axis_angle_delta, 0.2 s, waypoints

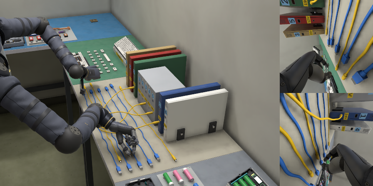R 540 -289 36, 1 -80 -60, 100 1 0, 0, tips 15 37 125, 16 57 126, 7 43 74, -10 40 66, -21 39 59. L 535 369 47, 0 80 -61, -100 1 0, 7, tips 15 -31 124, 15 -62 126, 6 -43 74, -10 -40 66, -21 -39 60. Base. Camera 167 -1375 983, 31 81 -50, 94 -35 1

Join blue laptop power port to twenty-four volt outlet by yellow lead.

right position: 0.1 -0.2 -1.1; rotation: 0.00 0.02 -1.00 0.5; gripper: 0.0; thumb: 0.0 0.5 0.0; index: 0.1 -0.6 0.0; middle: 0.0 0.0 0.0; ring: 0.0 0.0 0.0; little: 0.0 0.0 0.0
left position: 0.0 0.0 0.0; gripper: 0.7; thumb: 0.0 0.1 0.0; index: 0.0 -0.1 0.0; middle: 0.0 0.0 -0.1; ring: 0.0 0.0 0.0; little: 0.0 0.0 0.0
base: 0.0 0.0 0.0
